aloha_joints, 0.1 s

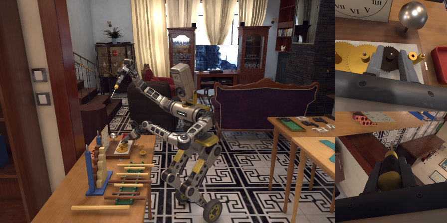R joints 139 51 -84 71 -70 90 -134, 480 -283 1234, 67 38 -64, 4 84 54, 29. L joints 73 12 -71 90 -131 54 28, 546 -124 854, 54 -62 -57, -76 -65 -1, 28. Torso joints 233. Base. Camera 1307 1345 1553, -59 -75 -29, -78 62 -2
[1.268, 0.216, -1.236, 1.576, -2.290, 0.947, 0.487, 0.26, 2.431, 0.891, -1.473, 1.240, -1.220, 1.576, -2.337, 0.26, 0.233, 0.000, 0.000, 0.000]

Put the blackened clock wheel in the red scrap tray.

[1.270, 0.214, -1.233, 1.571, -2.279, 0.950, 0.484, 0.00, 2.431, 0.891, -1.473, 1.241, -1.220, 1.575, -2.336, 0.17, 0.233, 0.000, 0.000, 0.000]
